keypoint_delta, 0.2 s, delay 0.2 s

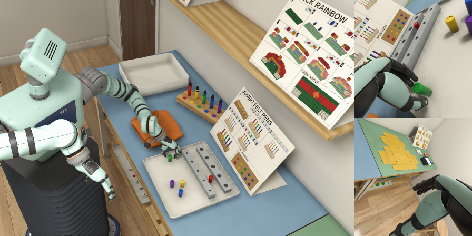R -189 877 640, 0 100 0, 81 0 -58, 81, tips 13 -10 103, 18 89 104, 3 90 105. L 27 1246 1104, 0 100 0, -100 0 8, 32, tips 13 -17 104, 18 -62 105, 3 -61 106. Base. Camera 2064, 3 67 74, 100 -5 0

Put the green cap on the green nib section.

R500500500 L500500500511500499489500501t501491501i501503501m500504502
